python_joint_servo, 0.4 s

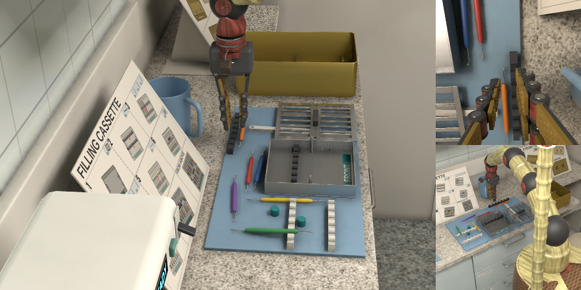R joints 27 60 13 50 0 58 78, 741 -355 83, -1 1 -100, 97 -26 -1, 21. Torso joints 387. Camera 934 1060 884, -9 -85 -52, -99 13 -4
arm.servo_j([0.465, 1.051, 0.225, 0.867, 0.003, 1.007, 1.367])
arm.gripper.move(0.021)
torso.move(0.387)

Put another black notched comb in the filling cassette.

arm.servo_j([0.466, 1.094, 0.214, 0.827, 0.002, 1.005, 1.366])
